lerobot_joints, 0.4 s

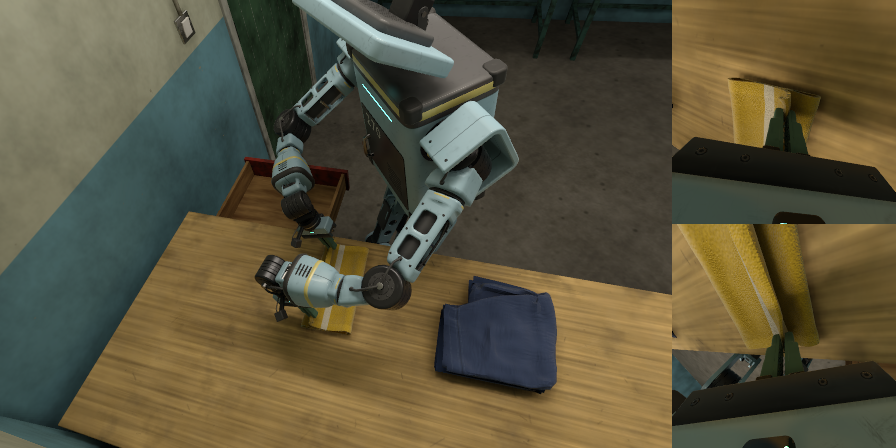R joints 63 9 -86 88 79 -77 24, 299 69 851, -33 24 -91, 70 -58 -41, 5. L joints 65 30 -77 76 64 -104 95, 436 264 851, -29 29 -91, 71 -58 -40, 4. Torso joints 519. Base. Camera 443 746 1893, -15 -58 -80, -93 37 -10
{"right_j1.pos": 62.7, "right_j2.pos": 9.3, "right_j3.pos": -85.8, "right_j4.pos": 87.6, "right_j5.pos": 78.6, "right_j6.pos": -77.3, "right_j7.pos": 24.3, "right_grip.pos": 4, "left_j1.pos": 65.2, "left_j2.pos": 30.4, "left_j3.pos": -76.7, "left_j4.pos": 75.9, "left_j5.pos": 64.2, "left_j6.pos": -103.9, "left_j7.pos": 94.6, "left_grip.pos": 4, "t1.pos": 518.9, "forward.pos": 0.0, "left.pos": 0.0, "turn_left.pos": 0.0}

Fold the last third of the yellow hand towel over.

{"right_j1.pos": 61.2, "right_j2.pos": 8.9, "right_j3.pos": -86.4, "right_j4.pos": 84.6, "right_j5.pos": 77.8, "right_j6.pos": -75.9, "right_j7.pos": 21.8, "right_grip.pos": 4, "left_j1.pos": 64.0, "left_j2.pos": 28.6, "left_j3.pos": -77.2, "left_j4.pos": 72.3, "left_j5.pos": 62.7, "left_j6.pos": -101.6, "left_j7.pos": 93.4, "left_grip.pos": 0, "t1.pos": 518.9, "forward.pos": 0.0, "left.pos": 0.0, "turn_left.pos": 0.0}
